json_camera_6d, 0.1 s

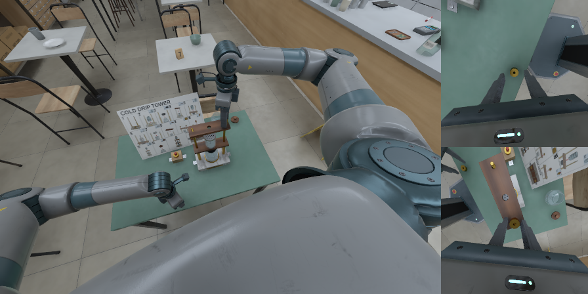R 18 -113 633, 0 52 86, 20 -84 51, 37. L -207 260 721, 0 52 85, 68 63 -38, 54. Base. Camera 803, 0 -52 -85
{"right": {"position": [0.018, -0.113, 0.633], "rotation": [-0.979, -0.172, 0.106, 0.202, -0.838, 0.507], "gripper": 0.037}, "left": {"position": [-0.207, 0.260, 0.721], "rotation": [0.735, -0.579, 0.354, 0.678, 0.626, -0.384], "gripper": 0.054}, "base": [0.000, 0.000, 0.000]}

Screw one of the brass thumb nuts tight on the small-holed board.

{"right": {"position": [0.019, -0.114, 0.634], "rotation": [-0.896, 0.379, -0.229, -0.443, -0.767, 0.464], "gripper": 0.037}, "left": {"position": [-0.207, 0.260, 0.721], "rotation": [0.735, -0.579, 0.354, 0.678, 0.626, -0.384], "gripper": 0.054}, "base": [0.000, 0.000, 0.000]}
